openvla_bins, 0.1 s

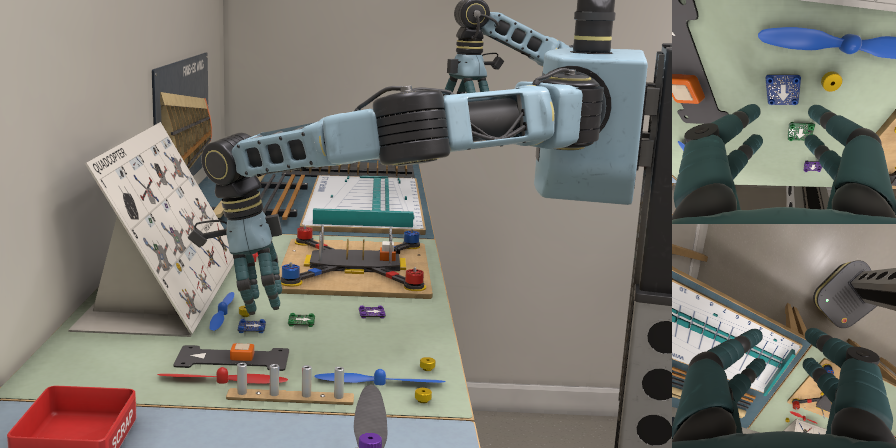R 293 -249 1961, -2 97 26, 45 24 -86, 42, tips 19 -29 131, 19 29 131, -19 29 131, -19 -29 131. L -112 111 1346, 20 95 26, -2 -26 97, 48, tips 19 32 131, 19 -32 131, -19 -32 130, -19 31 131. Base. Camera 509, 2 -97 -26

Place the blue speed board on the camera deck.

128 128 128 128 128 128 96 128 128 128 128 128 128 128 128 128 128 128 128 128 128 128 128 128 128 109 128 128 128 128 128 128 128 128 128 128 128 128 128 128 128
